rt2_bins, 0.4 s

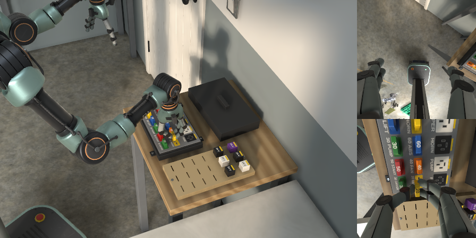R 500 -417 56, 8 -4 -100, 89 -44 9, 2, tips 0 -9 144, 12 10 146, -12 10 146. L 617 69 195, 0 0 -100, 0 -100 0, 126, tips 0 75 145, 12 -74 147, -12 -74 147. Base. Camera -318 -1155 1243, 53 46 -71, 66 -75 1

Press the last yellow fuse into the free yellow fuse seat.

0 132 126 124 127 127 130 255 128 128 128 128 128 128 128 128 128 128 128 128 128 128 128 0 128 128 128 128 128 128 128 128 128 128 128 128
